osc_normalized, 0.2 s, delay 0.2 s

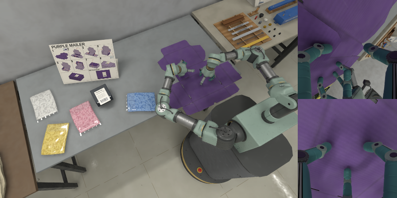R 479 -50 818, 0 0 -100, -100 2 0, 72, tips 0 -44 147, 39 22 147, -38 22 147. L 598 35 855, 15 -75 -64, 91 -15 39, 71, tips 0 45 147, 36 -21 146, -38 -22 146. Base. Camera 26 657 1978, 39 -20 -90, -46 -89 0

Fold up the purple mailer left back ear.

[0.036, -0.076, 0.158, 0.087, 0.083, -0.153, -0.04, 0.000, 0.000, 0.000, 0.000, 0.000, 0.000, -0.011, 0.003, 0.003, 0.027, 0.262, 0.161, -0.164, 0.024, 0.027, -0.06, 0.000, 0.000, 0.000, 0.000, 0.000, 0.000, 0.000, 0.000, 0.000, 0.000, 0.000, 0.000]
